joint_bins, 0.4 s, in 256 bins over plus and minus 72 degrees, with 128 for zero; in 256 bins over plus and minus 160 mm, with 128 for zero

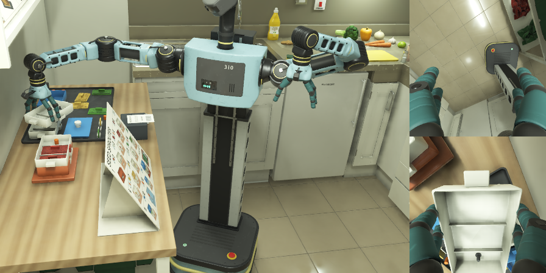R joints 65 95 -68 63 -86 88 -117, 318 -698 119, 0 0 -100, -9 -100 0, 109, tips 19 -63 131, 19 62 132, -19 62 132, -19 -63 131. L joints 34 110 8 132 -47 107 -51, 260 308 325, 0 0 -100, -8 -100 0, 112, tips 19 66 131, 19 -66 131, -19 -66 131, -19 66 131. Torso joints 703. Base. Camera 1667 347 927, -84 -22 -49, -27 96 4

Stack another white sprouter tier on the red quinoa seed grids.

129 119 137 136 120 136 223 211 128 128 128 128 128 128 128 128 128 128 128 128 128 128 128 128 128 128 128 255 128 128 128 128 128 128 128 128 128 128 128 128 128 128 128 128
